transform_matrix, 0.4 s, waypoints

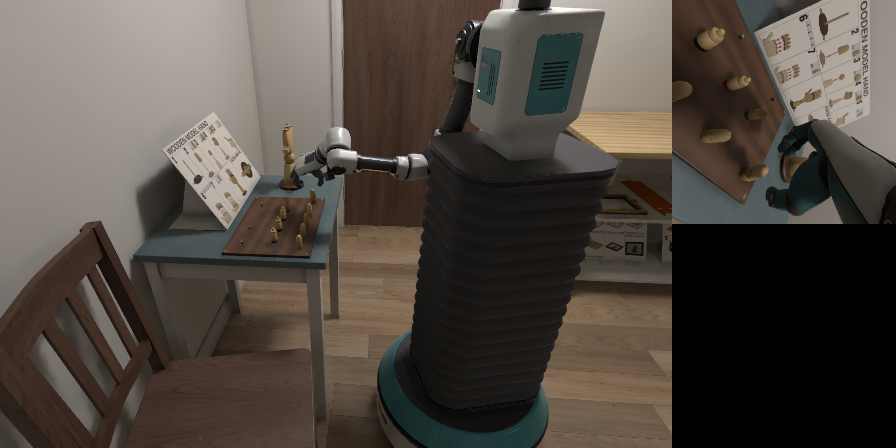R 458 -367 812, -12 -52 -85, 97 -23 0, 49, tips 15 15 124, 24 79 125, 7 79 125, -10 40 65, -21 39 59. Base. Camera 537 874 1366, -11 -86 -50, -99 14 -2
matrix: 0.197 0.973 -0.123 0.458 0.823 -0.233 -0.518 -0.367 -0.532 0.001 -0.847 0.812; gripper: 0.049; thumb: 0.015 0.015 0.124; index: 0.024 0.079 0.125; middle: 0.007 0.079 0.125; ring: -0.010 0.040 0.065; little: -0.021 0.039 0.059
base: 0.000 0.000 0.000

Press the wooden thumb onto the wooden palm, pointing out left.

matrix: 0.200 0.972 -0.122 0.457 0.817 -0.234 -0.526 -0.366 -0.540 0.005 -0.842 0.807; gripper: 0.047; thumb: 0.015 0.017 0.124; index: 0.024 0.076 0.125; middle: 0.007 0.076 0.125; little: -0.021 0.040 0.058
